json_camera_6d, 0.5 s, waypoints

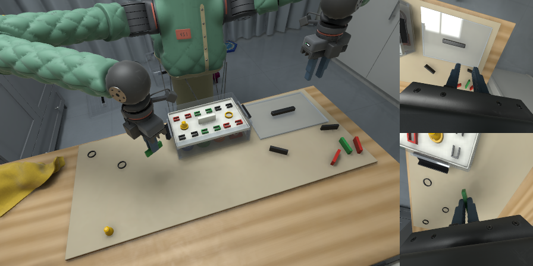R -130 36 600, 7 67 74, 72 48 -50, 7. L 351 -180 669, 7 67 74, 96 -25 13, 28. Camera 587, -8 -66 -74
{"right": {"position": [-0.130, 0.036, 0.600], "rotation": [0.686, -0.572, 0.449, 0.724, 0.475, -0.501], "gripper": 0.007}, "left": {"position": [0.351, -0.180, 0.669], "rotation": [-0.270, -0.703, 0.658, 0.960, -0.248, 0.129], "gripper": 0.028}}

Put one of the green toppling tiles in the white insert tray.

{"right": {"position": [0.010, -0.045, 0.642], "rotation": [0.939, -0.300, 0.168, 0.335, 0.685, -0.647], "gripper": 0.000}, "left": {"position": [0.352, -0.180, 0.669], "rotation": [-0.270, -0.703, 0.658, 0.960, -0.249, 0.129], "gripper": 0.028}}
